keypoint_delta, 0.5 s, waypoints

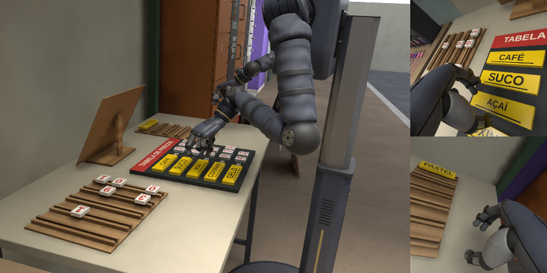R 93 365 1591, -20 97 -14, -85 -10 52, 43, tips 15 18 125, 24 75 126, 6 76 125, -10 40 66, -22 39 59. L 7 414 1049, -5 100 0, 88 4 47, 42, tips 16 -18 125, 24 -75 125, 6 -75 125, -10 -40 66, -21 -39 59. Base. Camera 1344, 2 32 95, 100 -6 0

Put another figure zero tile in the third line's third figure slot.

R500501500503500498496499502t500500500i500499500m500500500r500500500l500500500 L385503369483499529533503468t500500500i500500500m500500500r500500500l500499500 B500500500
